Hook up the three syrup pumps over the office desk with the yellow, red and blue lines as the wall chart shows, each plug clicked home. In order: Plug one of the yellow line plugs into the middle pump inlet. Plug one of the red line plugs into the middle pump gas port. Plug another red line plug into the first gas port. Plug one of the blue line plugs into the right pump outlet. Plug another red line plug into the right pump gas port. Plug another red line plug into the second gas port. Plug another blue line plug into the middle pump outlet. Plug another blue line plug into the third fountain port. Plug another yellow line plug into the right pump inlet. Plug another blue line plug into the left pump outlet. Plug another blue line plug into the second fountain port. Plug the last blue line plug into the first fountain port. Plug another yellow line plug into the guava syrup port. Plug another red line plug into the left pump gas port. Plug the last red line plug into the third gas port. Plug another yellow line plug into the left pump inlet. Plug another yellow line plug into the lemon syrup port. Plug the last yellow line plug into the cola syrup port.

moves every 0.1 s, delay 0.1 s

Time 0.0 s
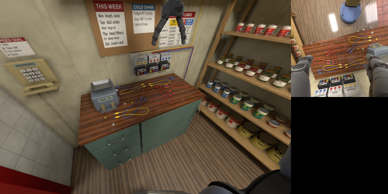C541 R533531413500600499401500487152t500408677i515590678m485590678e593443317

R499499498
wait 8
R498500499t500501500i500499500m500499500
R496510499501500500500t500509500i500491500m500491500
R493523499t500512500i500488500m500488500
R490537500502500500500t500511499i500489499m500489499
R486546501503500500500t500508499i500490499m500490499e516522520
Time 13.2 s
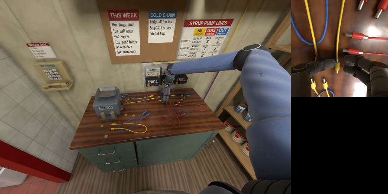C541 R542674435486599497511498401021t500478658i515521660m485521660e619539363

R499502499
R499502499
R499502499
R499502499
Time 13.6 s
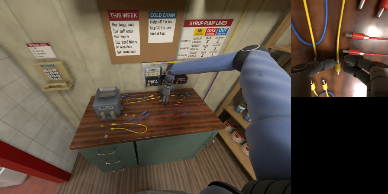C541 R541675435486599497511498401020t500478658i515521659m485521660e618540364

R499498499
hold
R500498499500500500500
hold
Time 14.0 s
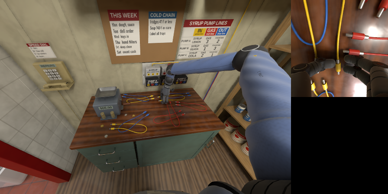C541 R542675435486599496511498401021t500478658i515521660m485521660e618540364

R499499499
hold
Ri500500501
Rt500505500i500495501m500495500
Ri500495500
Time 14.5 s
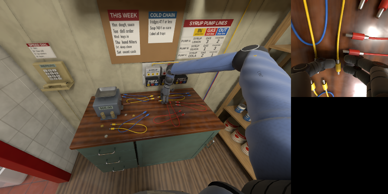C541 R541675435486599496511498401019t500479659i515520660m485520660e618540364

Ri500495500m500495500
Rt500503500i500495500m500495500
Rt500503500i500495500m500495500
Rt500498500i500495500m500501500
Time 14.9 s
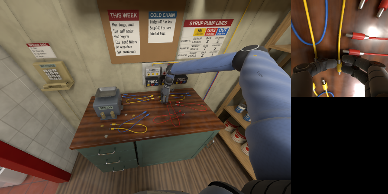C541 R541675435486599496511498401009t500483659i515514660m485515660e618540364

Ri500495501m500501500
Ri500495500
Rt500502499i500500499m500498499
Rt500510496i500496497m500493497
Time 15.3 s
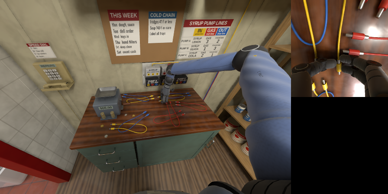C541 R541675435486599496511498401009t500481659i515509660m485516660e618540364

Rt500515492i500492494m500488494
Rt500513493i500491495
Rt500512493m500488494
hold
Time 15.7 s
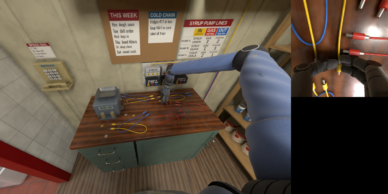C541 R541675435486599496511498401004t500485658i515508659m485514660e618540364

R500494499t500512493i500491495
R502482498
R504469498500502500500
R507458497499509500500
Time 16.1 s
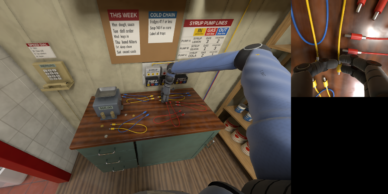C541 R543668435486599497510498401004t500485658i515508659m485514660e621537362

R510453497499515500500t500513492i500490495m500487494
R516449498499521500500t500514492e518482486
R523447498499524500500t500516490i500488493m500485492e522480482
R530448499498525500500t500517489i500487492m500484491e522481481
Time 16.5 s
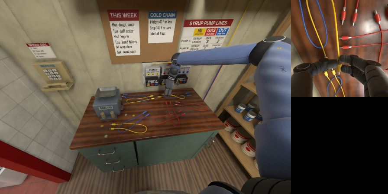C541 R550647434485599500481498402003t500485658i515508659m485514661e631528354

R534452500498525500500t500518489i500486492m500483491
R539455501499526500500
R544459501499526500500t500519488
R546463501498526500500
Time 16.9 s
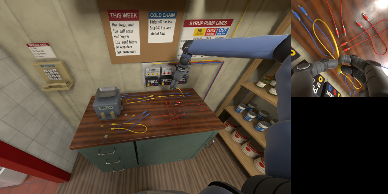C541 R567628435486599505445496417003t500485659i515508659m485514661e643523344

R547465503499525500500e520494480
R549468503500525500500i500485492m500482490e521495478
R550469504502525501500e524499475
R552471504505526502500e529504470
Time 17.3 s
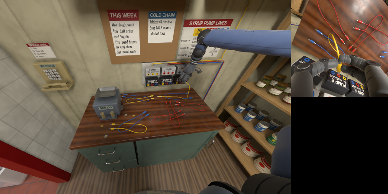C541 R588614437487598511418495443003t500485659i515507660m485514661e653520333

R553472503508526503500e532508466
R550471503510525504500e532509463
R545470502511522505500
R536469502511516504500
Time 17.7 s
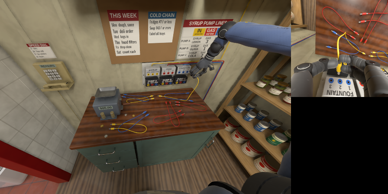C541 R610602440487595529403494476003t500485659i515507660m485514661e667524317

R529466500512510503500
R525456499517505503500m500482490
R522448496520501503500t500516490i500488493m500485492
R517443494522500503500e526518452
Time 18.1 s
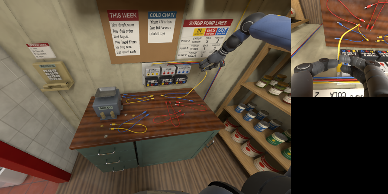C541 R621588441487587548401494484003t500485659i515507660m485514661e675528305

R509442494523500503500i500489493
R503442494523500503500t500517489i500487492m500484491
R500442494523500503500t500519487i500486491m500483490
R498441494524499503500t500520487i500485491m500482490
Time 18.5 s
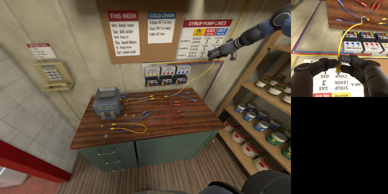C541 R625563440484566573402495483003t500485659i515507660m485513661e684536287

R498441493522499503500
R499441493516500502500
R498441494510499501500t500520486
R498443496505499501500
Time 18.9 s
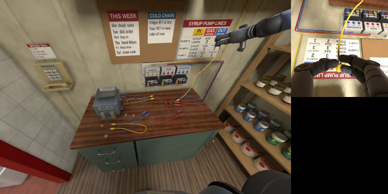C540 R625534438481542589402497481002t500485660i515507660m485513661e688542276

R498449496e497484505
R498461497
R499471497
R499486497
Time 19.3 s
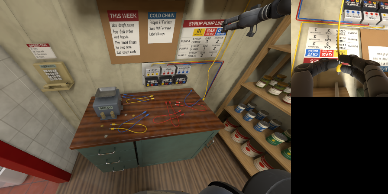C541 R625517438481541589402496480002t500485660i515507660m485513661e687536279

Rt500518488i500486492m500483491
Rt500515490i500489493m500486492
hold
hold
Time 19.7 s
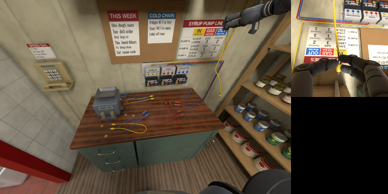C541 R625517438481541589402496481003t500485660i515507660m485513661e686535279

hold
R498497497
R498497497
hold
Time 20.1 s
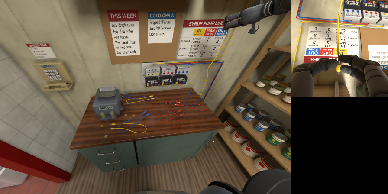C541 R625516437481541589402496481003t500485660i515507660m485513661e687535279

hold
hold
hold
hold
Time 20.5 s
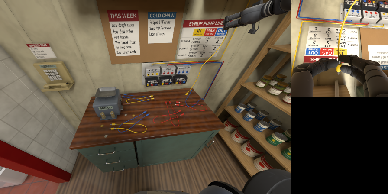C541 R625516437481541589402496481003t500485660i515507660m485513661e687535279

hold
hold
hold
hold
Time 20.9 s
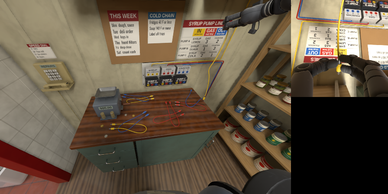C541 R625516437481541589402496481003t500485660i515507660m485513661e687535279

hold
hold
hold
hold
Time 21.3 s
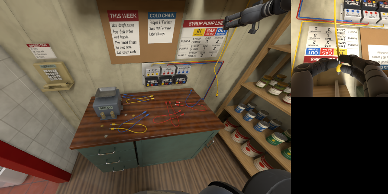C541 R625516437481541589402496481003t500485660i515507660m485513661e687535279

hold
hold
hold
hold
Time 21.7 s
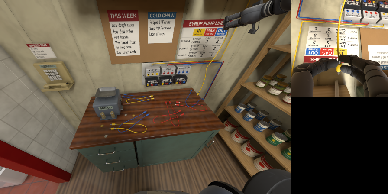C541 R625516437481541589402496481003t500485660i515507660m485513661e687535279

hold
hold
hold
hold
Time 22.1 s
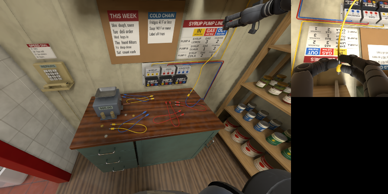C541 R625516437481541589402496481003t500485660i515507660m485513661e687535279

hold
hold
hold
hold
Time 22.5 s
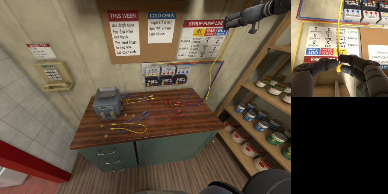C541 R625516437481541589402496481003t500485660i515507660m485513661e687535279

hold
hold
hold
hold
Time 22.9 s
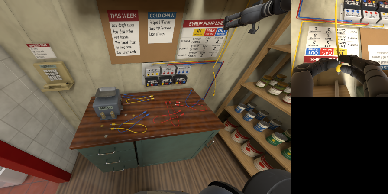C541 R625516437481541589402496481003t500485660i515507660m485513661e687535279

hold
hold
hold
hold
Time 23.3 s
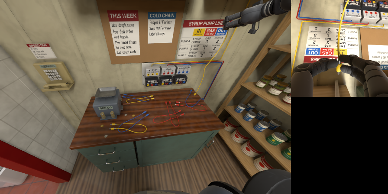C541 R625516437481541589402496481003t500485660i515507660m485513661e687535279

hold
hold
hold
hold
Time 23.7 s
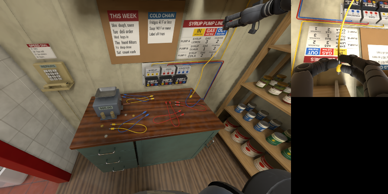C541 R625516437481541589402496481003t500485660i515507660m485513661e687535279

hold
hold
hold
hold
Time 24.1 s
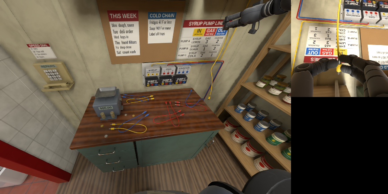C541 R625516437481541589402496481003t500485660i515507660m485513661e687535279

hold
hold
hold
hold
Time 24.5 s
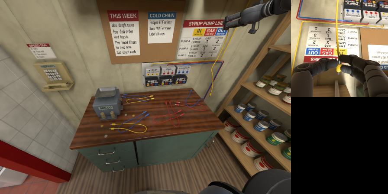C541 R625516437481541589402496481003t500485660i515507660m485513661e687535279

hold
hold
hold
hold
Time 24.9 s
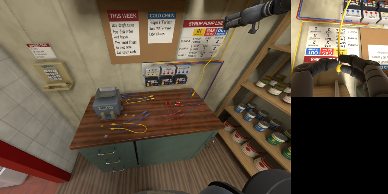C541 R625516437481541589402496481003t500485660i515507660m485513661e687535279

hold
hold
hold
hold
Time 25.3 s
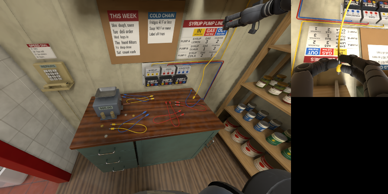C541 R625516437481541589402496481003t500485660i515507660m485513661e687535279

hold
hold
hold
hold
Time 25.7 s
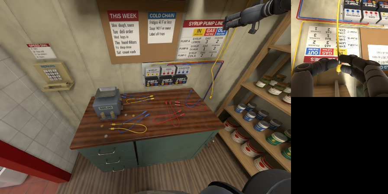C541 R625516437481541589402496481003t500485660i515507660m485513661e687535279

hold
hold
hold
hold
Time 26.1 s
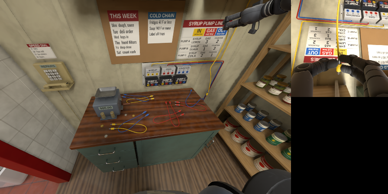C541 R625516437481541589402496481003t500485660i515507660m485513661e687535279

hold
hold
hold
hold
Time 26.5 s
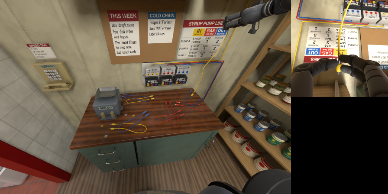C541 R625516437481541589402496481003t500485660i515507660m485513661e687535279

hold
hold
hold
hold
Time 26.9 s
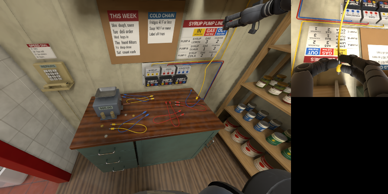C541 R625516437481541589402496481003t500485660i515507660m485513661e687535279

hold
hold
hold
hold
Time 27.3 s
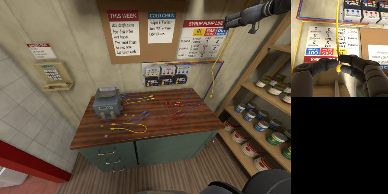C541 R625516437481541589402496481003t500485660i515507660m485513661e687535279

hold
hold
hold
hold
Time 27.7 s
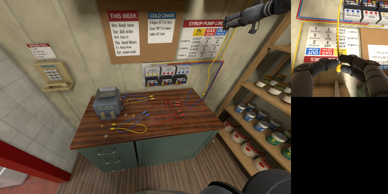C541 R625516437481541589402496481003t500485660i515507660m485513661e687535279

hold
hold
hold
hold
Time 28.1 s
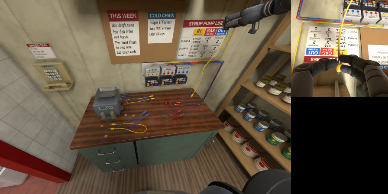C541 R625516437481541589402496481003t500485660i515507660m485513661e687535279

hold
hold
hold
hold
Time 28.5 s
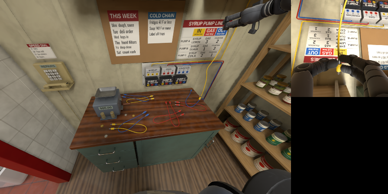C541 R625516437481541589402496481003t500485660i515507660m485513661e687535279

hold
hold
hold
hold
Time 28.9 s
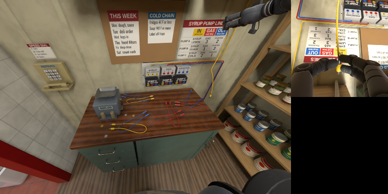C541 R625516437481541589402496481003t500485660i515507660m485513661e687535279

hold
hold
hold
hold
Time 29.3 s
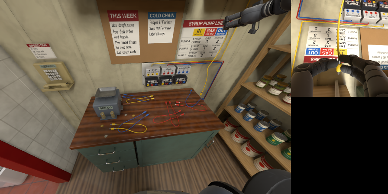C541 R625516437481541589402496481003t500485660i515507660m485513661e687535279

hold
hold
hold
hold
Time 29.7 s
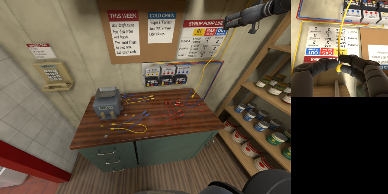C541 R625516437481541589402496481003t500485660i515507660m485513661e687535279

hold
hold
hold
hold
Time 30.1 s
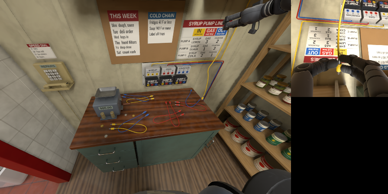C541 R625516437481541589402496481003t500485660i515507660m485513661e687535279

hold
hold
hold
hold
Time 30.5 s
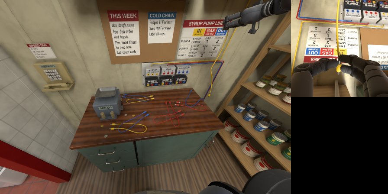C541 R625516437481541589402496481003t500485660i515507660m485513661e687535279

hold
hold
hold
hold
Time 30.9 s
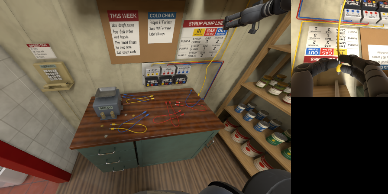C541 R625516437481541589402496481003t500485660i515507660m485513661e687535279

hold
hold
hold
hold
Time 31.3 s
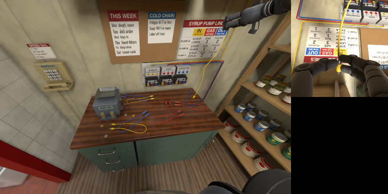C541 R625516437481541589402496481003t500485660i515507660m485513661e687535279

hold
hold
hold
hold
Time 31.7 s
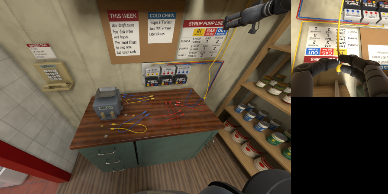C541 R625516437481541589402496481003t500485660i515507660m485513661e687535279

R487498491
R474499483
R465499478
R462499476t500516490i500488493m500485492
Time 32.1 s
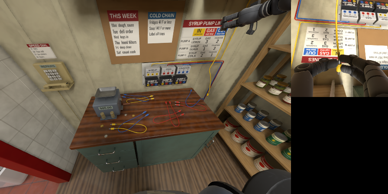C541 R618517433481541589402496481003t500485660i515507660m485513661e686535279

R460500476
R460501476t500518488i500487492m500484491
R460500476t500520487i500485491m500482490
R461500476t500520486i500485490m500481489e498491502
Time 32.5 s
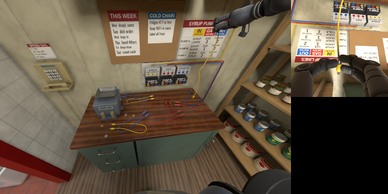C541 R600518422481540590402496481002t500485660i515507660m485513661e686533282

R460500476
R460499475
R460500476
R460500476
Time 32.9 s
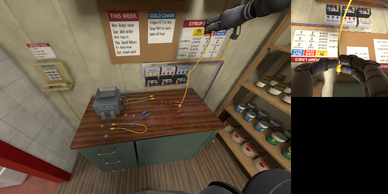C540 R583518412481540590402496481002t500485660i515507660m485513661e683526286

R460501476e493483509
R460500476e491479509
R461500475
R460500475
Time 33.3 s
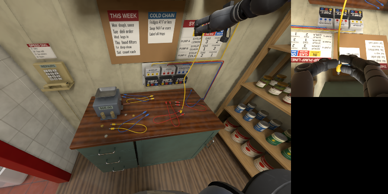C541 R567519402481540590402496481002t500485660i515507660m485513661e678515291

R460499476494500499500
R460499477488500498500e474457520
R459499477485500498500e470453518
R459498476484500498500e469456517
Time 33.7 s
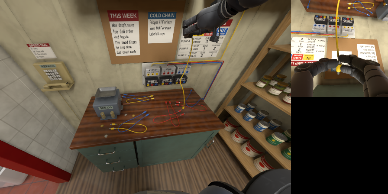C541 R552519393482550585402496481001t500485660i515505659m485513661e670502298

R460498476484500497500e469454510
R461498477484500497500e467447497
R460498476484500498500e466443486
R460499476485500498500e466449487
